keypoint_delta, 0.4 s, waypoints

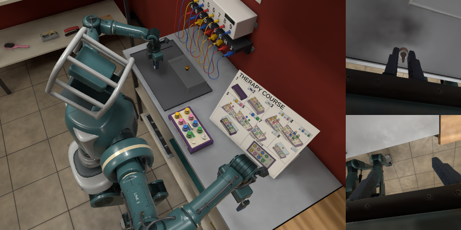R 193 889 286, 0 100 0, 45 0 -89, 110. L -98 1069 1065, 0 100 1, 47 1 -88, 19. Base. Camera 1937, 0 83 56, 100 0 0

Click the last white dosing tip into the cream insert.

R500500500 L560461354496500507505501490 B500500500
